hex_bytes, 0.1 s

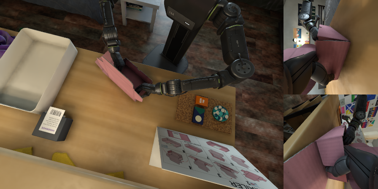R -107 694 362, -35 79 -50, 77 -5 -63, 0, tips 11 32 104, 18 42 104, 2 42 104, -10 42 102, -24 41 92. L 33 686 214, -53 72 -45, 75 14 -65, 5, tips 7 -30 102, 17 -47 102, 3 -49 103, -11 -51 101, -24 -54 92. Base. Camera 711, 6 95 31, 100 -6 0

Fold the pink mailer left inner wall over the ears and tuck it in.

8007FC801800800800FFF800800800800800800800800800800800800800800800800800800800800800E128008008008008008008008008008007F2802800800800800800800
